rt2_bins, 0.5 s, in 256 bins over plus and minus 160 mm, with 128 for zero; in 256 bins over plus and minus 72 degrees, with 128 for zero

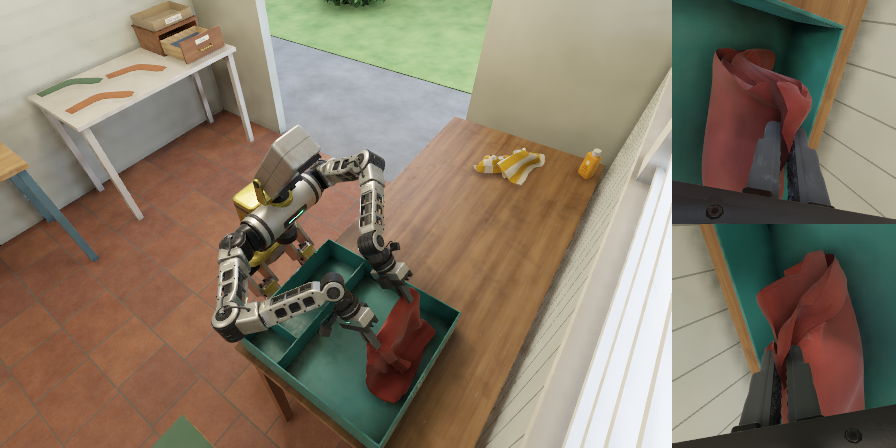R 585 -217 178, 63 0 -78, -78 0 -63, 7. L 585 -42 179, 63 1 -78, 78 0 63, 8. Base. Camera 824 -615 1180, -44 51 -74, 79 61 -5

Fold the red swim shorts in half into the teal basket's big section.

0 120 128 122 128 130 128 243 120 128 121 128 130 128 242 128 128 128
